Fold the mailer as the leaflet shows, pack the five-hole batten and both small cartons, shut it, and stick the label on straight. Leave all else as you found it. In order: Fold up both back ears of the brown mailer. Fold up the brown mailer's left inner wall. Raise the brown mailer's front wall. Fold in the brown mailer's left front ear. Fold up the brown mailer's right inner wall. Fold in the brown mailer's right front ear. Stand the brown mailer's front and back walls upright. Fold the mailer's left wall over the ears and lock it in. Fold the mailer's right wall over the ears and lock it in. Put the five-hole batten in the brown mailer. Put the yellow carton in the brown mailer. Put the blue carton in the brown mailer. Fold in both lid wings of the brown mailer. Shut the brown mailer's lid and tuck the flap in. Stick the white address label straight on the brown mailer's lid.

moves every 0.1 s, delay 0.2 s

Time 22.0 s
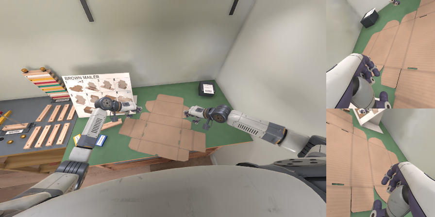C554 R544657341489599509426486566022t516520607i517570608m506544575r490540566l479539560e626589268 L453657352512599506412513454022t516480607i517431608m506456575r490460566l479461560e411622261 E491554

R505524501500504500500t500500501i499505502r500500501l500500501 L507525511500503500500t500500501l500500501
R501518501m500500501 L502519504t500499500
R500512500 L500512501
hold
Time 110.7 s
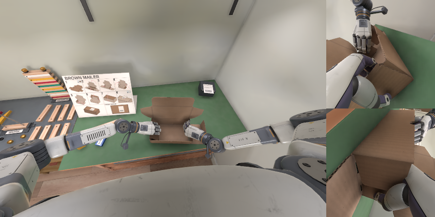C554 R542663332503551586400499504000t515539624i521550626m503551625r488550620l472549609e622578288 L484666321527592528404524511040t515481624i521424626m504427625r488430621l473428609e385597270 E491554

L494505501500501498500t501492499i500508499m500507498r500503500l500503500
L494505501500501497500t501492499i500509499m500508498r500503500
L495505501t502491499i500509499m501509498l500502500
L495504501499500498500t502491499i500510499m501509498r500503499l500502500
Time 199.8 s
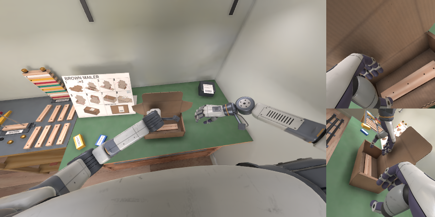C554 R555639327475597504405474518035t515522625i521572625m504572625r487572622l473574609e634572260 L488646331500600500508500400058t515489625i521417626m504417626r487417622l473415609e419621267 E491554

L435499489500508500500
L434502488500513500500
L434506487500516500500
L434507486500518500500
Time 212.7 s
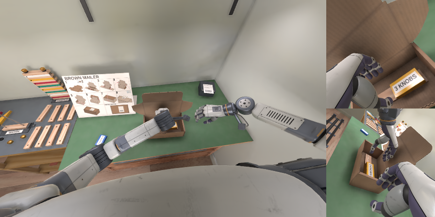C554 R555639327475597504405474518035t515522625i521572625m504572625r487572622l473574609e634572260 L499646332500600501508501400058t515489624i521417625m504417626r487417621l473414609e430621274 E491554

L433495491499498500500e442489473
L434497491499496500500e447487471
L438501489500490500500e456489469
L443504488500482500500e469492470
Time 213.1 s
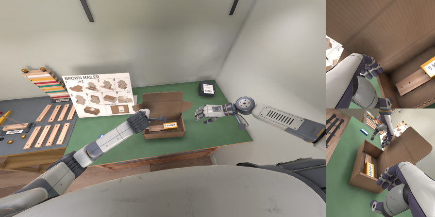C554 R555639327475597505405474518035t515522625i521572625m504572625r487572622l473574609e634572260 L473644329500600500509500400058t515489624i521417625m504417626r487417621l473414609e407618265 E491554

L447508487500475501500e480496472
L449510488499472501500
L450511488500471501500
L450510488500471500500
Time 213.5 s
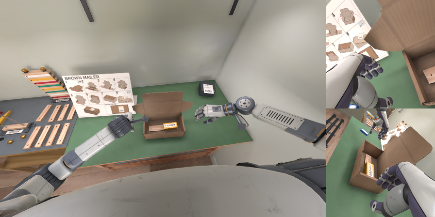C554 R555639327475597505405474518035t515522625i521572625m504572625r487572622l473574609e634572261 L451646324500600500534500406058t515489624i521417625m504417626r487417621l473414609e393615253 E491554

L450510487500471500500
L450510487499471500500e491497481
L451511487499471501500e491496483
L451511488500471501500
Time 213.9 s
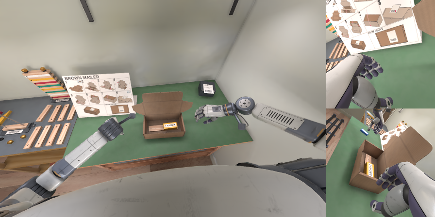C554 R555639327475597505405474518035t515522625i521572625m504572625r487572622l473574609e634572260 L431650319501600500567500426058t515489624i521417625m504417626r487417621l473414609e389614243 E491554

L451511488500472501500
L452510487500472500500
L458508488499476500500
L467507491500481500500
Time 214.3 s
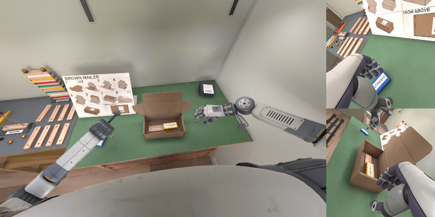C554 R555639327475597505405474518035t515522625i521572625m504572625r487572622l473574609e634572260 L412654314500600500590500457058t515489624i521417625m504417626r487417621l473414609e386613236 E491554

L480504496500489501500e497498498
L491502498500495501500
hold
hold
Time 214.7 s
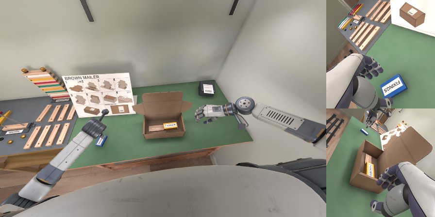C554 R555639327475597504405474518035t515522625i521572625m504572625r487572622l473574609e634572260 L400656311500600500598500478058t515489624i521417625m504417626r487417621l473414609e385613232 E491554

L500506500500499500500t500505500i500495500m500494499r500494500l500496500
L499513501t500506500l500497500
L499521501m500496500
L498525501500499500500t500502500l500498500
L498526500
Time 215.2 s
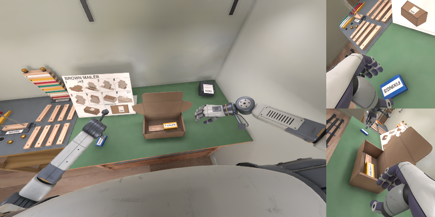C554 R555639327475597505405474518035t515522625i521572625m504572625r487572622l473574609e634572261 L400658311500600500598500480065t515493624i521413625m504413625r487412621l473411609e386613232 E491554

L499524500
L500518500
L500512500
L500506500
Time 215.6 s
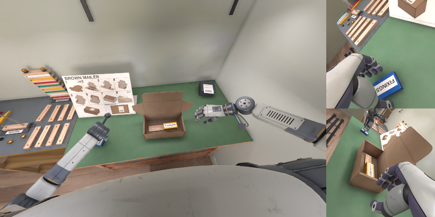C554 R555639327475597505405474518035t515522625i521572625m504572625r487572622l473574609e634572260 L399668312500600500598500481068t515495624i521412625m504412625r487411621l473411609e388615231 E491554

hold
hold
hold
Lt500494500i500506500m500505500r500505500l500503500
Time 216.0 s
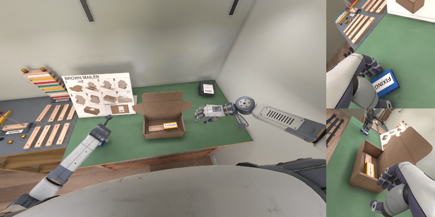C554 R555639327475597505405474518035t515522625i521572625m504572625r487572622l473574609e634572260 L399671312500600500598500481068t515495624i521412625m504412625r487411621l473411609e389616231 E491554

Ll500503500
Lt500494500i500506500m500505500r500505500l499502500
Lt500495500i500505500m500505500r500505500l499498499
Lt500496500i500505500m500505500r500505500l499497498
Lt500496500i500505500m500505500r500505500l499494498
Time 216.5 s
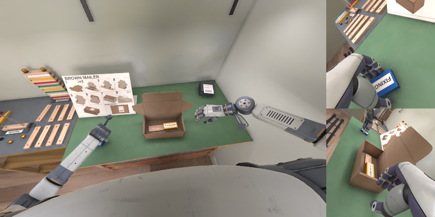C554 R555639327475597504405474518035t515522625i521572625m504572625r487572622l473574609e634572260 L399671312500600500598500481056t515489624i521418625m504417626r487416621l473417611e389616231 E491554

Lt500496500i500505500m500505500r500505500l499492498
Lt500496500i500504500m500506500r500505500
Lt500496500i500504500m500505500r500505500
Lt500501500i500504500m500506500r500505500
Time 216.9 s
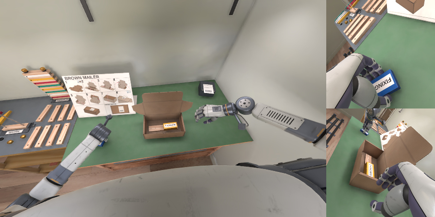C554 R555639327475597504405474518035t515522625i521572625m504572625r487572622l473574609e634572260 L399671312500600500598500481045t515484624i521425625m504424626r487423621l473413610e389616231 E491554

Lt500497500i500501500m500501499r500505500
Lt500492499i500501500
Lr501500500
Lt500491499i500502500m500501500
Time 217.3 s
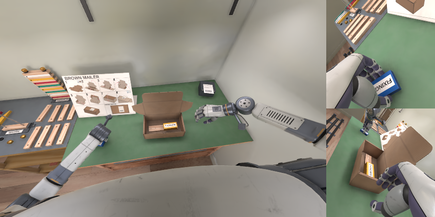C554 R555639327475597504405474518035t515522625i521572625m504572625r487572622l473574609e634572260 L399671312500600500598500481043t515485624i521427625m504427625r487428622l472410609e389616231 E491554

Li500503499m500502500r500501500
Li500504499r500501500
Lt499493499
hold
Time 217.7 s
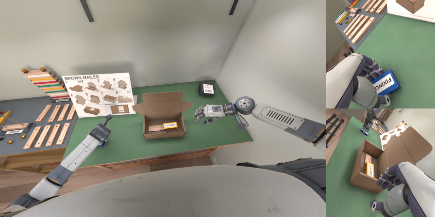C554 R555639327475597505405474518035t515522625i521572625m504572625r487572622l473574609e634572260 L399671312500600500598500481042t516483624i521426625m504426625r488426622l472410609e389616231 E491554

hold
L500496500
L500491500
L500480500e493494503
L500470500e491492504
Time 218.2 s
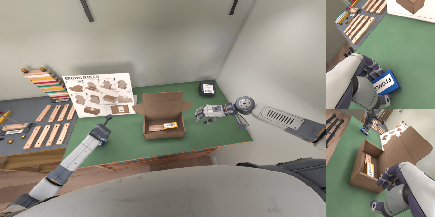C554 R555639327475597504405474518035t515522625i521572625m504572625r487572622l473574609e634572260 L399670312500600500598500481042t515483624i521426625m504426625r488426622l472410609e389616231 E491554

L502461501500502500500e490490506
L506459502500504500500e491491507
L513466504500510500500
L522476506500516500500
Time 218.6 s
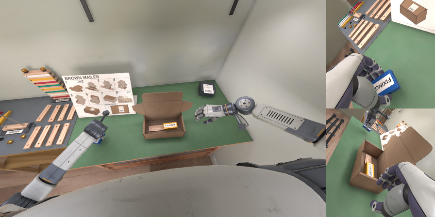C554 R555639327475597504405474518035t515522625i521572625m504572625r487572622l473574609e634572260 L400658312500600500598500479042t515483624i521426625m504426625r488426622l472410609e386613232 E491554

L529486508499522500500
L533491509500525500500
L534493509500526500500
L535493509500526500500
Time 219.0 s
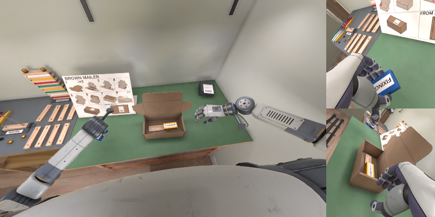C554 R555639327475597504405474518035t515522625i521572625m504572625r487572622l473574609e634572260 L409649314500600500591500458042t515483624i521426625m504426625r488426622l472410609e384611235 E491554

L535493510500526500500
L535494510500526499500
L534494510500526499500e498496511
L534494509500526499500e498496513
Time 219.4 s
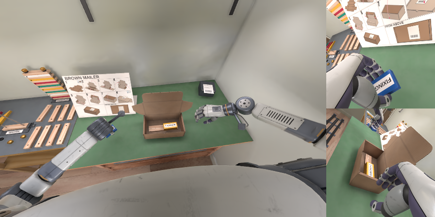C554 R555639327475597504405474518035t515522625i521572625m504572625r487572622l473574609e634572260 L422647318499600500570500429042t515483624i521426625m504426625r488426622l472410609e384610238 E491554

L534493509500526500500e499497513
L534494509500525500500e501498514
L535493510501525499500
L536495510500524499500
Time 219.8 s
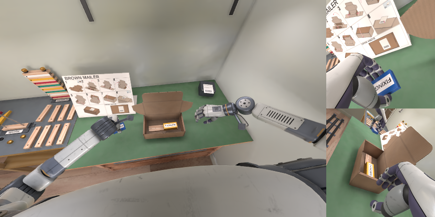C554 R555639327475597504405474518035t515522625i521572625m504572625r487572622l473574609e634572260 L436644321499600500541500409042t515483624i521426625m504426625r488426622l472410609e384609243 E491554

L542496510500520500500
L550499511500514500500
L560501512500508499500
L565504513e551521535
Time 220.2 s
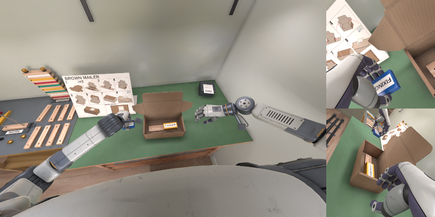C554 R555639327475597504405474518035t515522625i521572625m504572625r487572622l473574609e634572261 L451643325499600500512500401042t515483624i521426625m504426625r488426622l472410609e387610250 E491554

L566505513e555518535
L564504513e556513532
L551503510e546508523
L536502507
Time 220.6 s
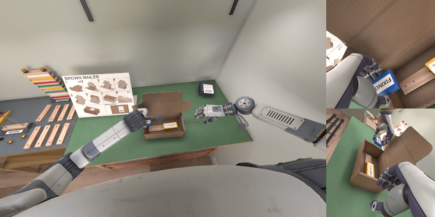C554 R555639327475597504405474518035t515522625i521572625m504572625r487572622l473574609e634572260 L476644330500600499507499400042t515483624i521426625m504426625r488426622l472410609e405618263 E491554

L518502503
L506500501501500500500
hold
Lt499493499i500503500r500502499
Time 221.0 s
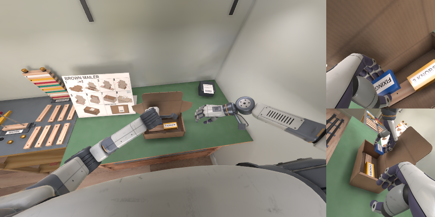C554 R555639327475597504405474518035t515522625i521572625m504572625r487572622l473574609e634572260 L489645333500600500507500400042t515483624i521426625m504426625r488426622l472410609e419620270 E491554

hold
L500503500
L500508500
L500516500
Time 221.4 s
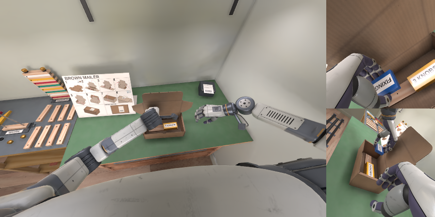C554 R555639327475597505405474518035t515522625i521572625m504572625r487572622l473574609e634572260 L489645333500600500507500400042t515483624i521426625m504426625r488426621l472410609e419620270 E491554

L500525500
L500532500
L499536500
L499532500e499503492
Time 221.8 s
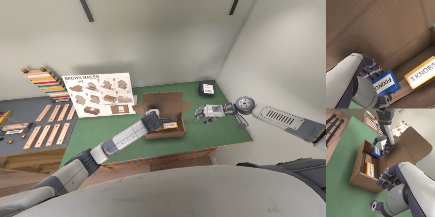C554 R555639327475597504405474518035t515522625i521572625m504572625r487572622l473574609e634572260 L489652333500600500507500400042t515483624i521426625m504426625r488426621l472410609e419621268 E491554

L500528500e499502494
L500520500
L500513500
L500506500
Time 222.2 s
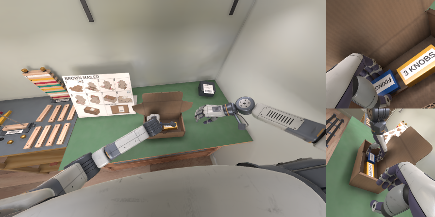C554 R555639327475597504405474518035t515522625i521572625m504572625r487572622l473574609e634572260 L489664333500600500507500400042t515483624i521426625m504426625r488426621l472410609e419623265 E491554

hold
hold
hold
Rt500489500i500511500m500511500r500511500l501509500 Lt499497500i500502500m500501500r500501500
Lt500501500i500501500m500501500r500501500
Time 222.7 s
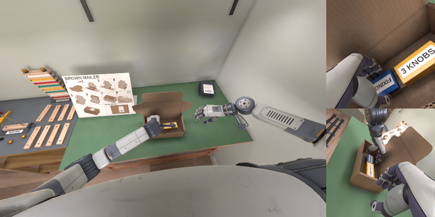C554 R555639327475597505405474518035t515522625i521572625m504572625r487572622l473574609e634572260 L489667333500600500507500400042t515483624i521426625m504426625r488426621l472410609e419623264 E491554

Lt500502500i500498500m500498500r500498500l500498499
Rl499504500 Lt500504500i500495500m500495500r500495500l500496498
Rl499503500 Lt500506500i500491500m500491500r500491500l500494498
Lt500504500l499496499
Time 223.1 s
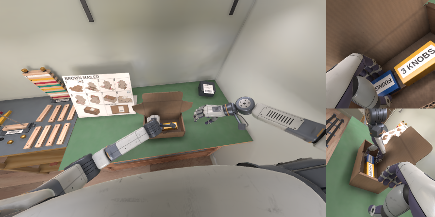C554 R555639327475597505405474518056t515512625i521582625m504582625r487583622l473583609e634572260 L489667333500600500507500400045t515485624i521425626m504425626r488425621l473410609e419623264 E491554

Ll499500500
Ll500504501
Lr500499500l500505501
L500499500l500506501
L500493499
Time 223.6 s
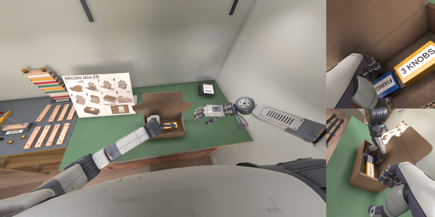C554 R555639327475597504405474518057t515511625i521582625m504583625r487583622l472585609e634572260 L489667333500600500507500400058t515489624i521417626m504417626r488417621l473410609e419623264 E491554

L500482499
L499469498
L498460498
L489459497e490492509
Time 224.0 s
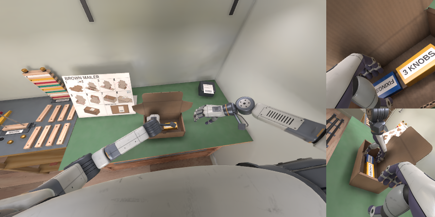C554 R555639327475597504405474518057t515511625i521582625m504583625r487583622l472585609e634572260 L489662332500600500507500400058t515489624i521417626m504417626r487417621l472415609e419623264 E491554

L475464494e478490504
L459474492e464489493
L447483490500501500500e454487482
R499498500 L448488491500505500500e450483478
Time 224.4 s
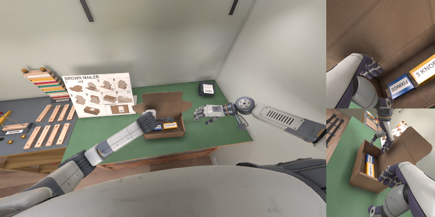C554 R555639327475597504405474518057t515511625i521582625m504583625r487583622l472585609e634572260 L482647331500600501507501400058t515489624i521417626m504417626r488417621l472415609e415620266 E491554

R499497501500499500500 L457490493501510499500
R498495503500498499500 L472489495502517498500
R498494504500497499500 L484490497502522498500
R497493504500497499500 L489489499503525498500
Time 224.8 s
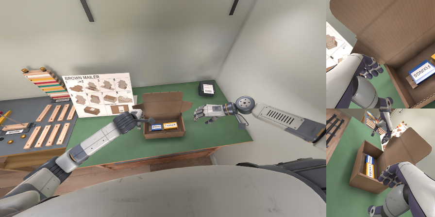C554 R555638328475597504405474517057t515511625i521582625m504583625r487583622l472585609e634572261 L464642328501600501498501400058t515489624i521417626m504417626r488417621l472415609e397614259 E491554

R497493504500497499500 L491490500503526497500
R497492504500497499500 L491490499503526497500
R497492505500497499500 L491490499503526497500
R497492504500497499500 L491490499503526497500
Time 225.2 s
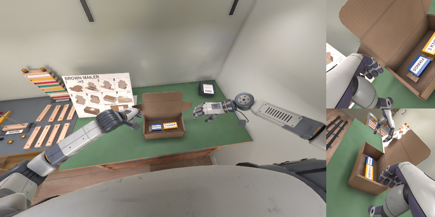C554 R554635329476597503404476514057t515511625i521582625m504583625r487583622l472585609e633574262 L460638327505600504465506406058t515489624i521417626m504417626r488417621l472415609e383605254 E491554

R497492504500497499500 L491490500503526497500
R497492504500497499500 L491490500503526497500
R497493505500496499500 L491490500503526497500
R497493505 L491490500503526497500
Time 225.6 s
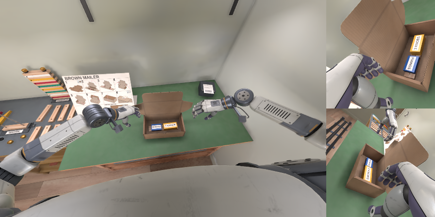C554 R553632331477597502403477510057t515511625i521582625m504583625r487583622l472585609e632575264 L457634327510599506435511425058t515489624i521417626m504417626r488417621l472415609e374594253 E491554

R497493504500497499500 L491490499503526498500
R497492504500497499500 L491490499504526498500
R497492504500496499500 L491489499503526497500
R497492505501495500500 L492490501504526497500
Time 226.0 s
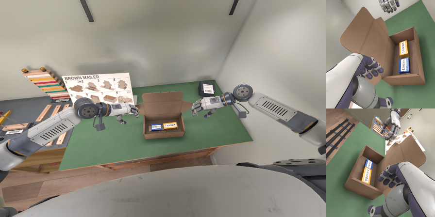C554 R552629332478598501402478505057t515511625i521582625m504583625r487583622l472585609e631578267 L453630327516599505412516456058t515489624i521417626m504417626r488417621l472415609e369585254 E491554

R496493507502492501500 L494490504505526497500
R497493509504487502500 L497492507507525497500
R497493512507482504500 L499493511509525497500
R498494514509478505500 L500494514510524496500
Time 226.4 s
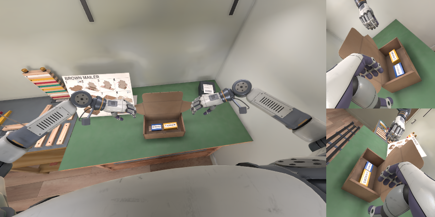C554 R550626335478598501403478496057t515511625i521582625m504583625r487583622l472585609e629580270 L450626327521598505403521486058t515489624i521417626m504417626r488417621l472415609e371585257 E491554

R498495515510476506500 L500494516510524496500
R497494516510476506500 L500495516510524496500
R497494516510477505500 L500494516511524497500
R497494516510477505500 L500494515511524497500e516498526
